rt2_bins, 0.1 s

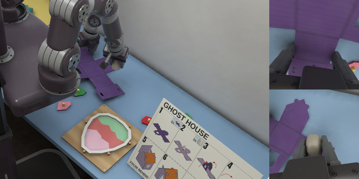R 424 2 114, 28 21 -94, 61 -79 0, 35. L 370 200 26, -18 15 -97, -98 2 19, 89. Base. Camera -377 -1076 1419, 44 52 -74, 82 -56 10

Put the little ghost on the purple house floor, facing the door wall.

0 125 132 127 129 128 140 186 127 127 126 129 120 127 36 128 128 128
